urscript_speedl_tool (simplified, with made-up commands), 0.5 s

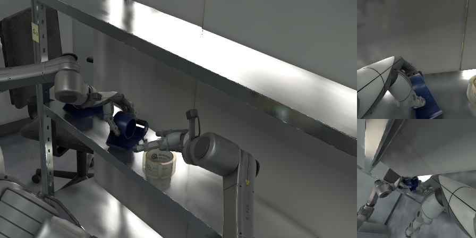R -24 637 1097, -89 31 34, 42 27 86, 104, tips 9 -10 133, 25 112 135, 7 113 135, -11 113 131. L -112 784 1446, 46 89 -2, -47 23 -85, 65, tips 12 -11 134, 26 -91 135, 7 -92 135, -10 -94 131. Camera 849, 3 46 89, 100 -7 0

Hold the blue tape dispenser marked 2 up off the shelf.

right: speedl(in_tool([-0.004, 0.003, 0.002, 0.04, 0.00, -0.01]), a=5)
right: rq_move(0)
right: set_thumb([0.000, 0.000, 0.000])
right: set_index([0.000, 0.000, 0.000])
right: set_middle([0.000, 0.000, 0.000])
right: set_ring([0.000, 0.000, 0.000])
left: speedl(in_tool([0.008, 0.000, -0.022, 0.00, 0.00, 0.00]), a=5)
left: rq_move(132)
left: set_thumb([-0.002, 0.000, 0.000])
left: set_index([0.000, 0.000, 0.000])
left: set_middle([0.000, 0.000, 0.000])
left: set_ring([0.000, 0.000, 0.000])
